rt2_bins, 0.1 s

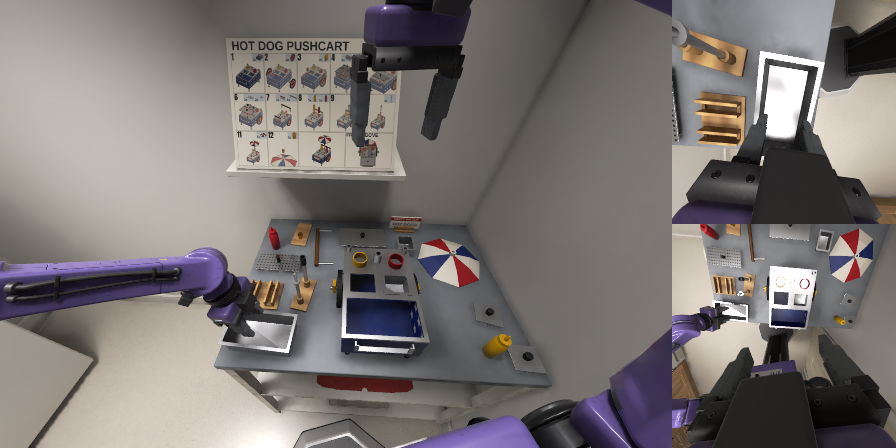R 418 -161 539, 0 0 -100, 0 -100 0, 94. L 410 135 103, -7 -19 -98, -94 34 0, 46. Base. Head -12 43. Camera 131 -17 656, 72 -15 -68, -21 -98 0

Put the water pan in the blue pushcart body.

0 128 128 128 128 128 128 0 128 128 128 128 128 128 131 128 128 128 128 128
